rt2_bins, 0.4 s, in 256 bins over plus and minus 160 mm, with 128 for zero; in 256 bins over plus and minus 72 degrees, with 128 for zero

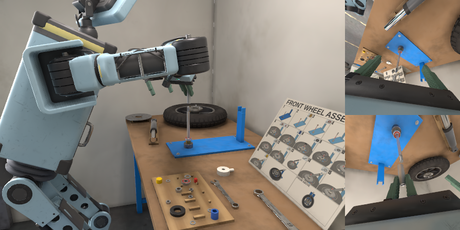R 512 43 271, 47 39 -79, -64 77 0, 17. L 433 215 257, 24 -46 -86, 88 47 0, 110. Base. Camera 134 -996 449, 27 93 -25, 96 -28 -2

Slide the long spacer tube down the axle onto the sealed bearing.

0 127 133 126 128 128 128 224 128 128 128 128 128 128 0 128 128 128
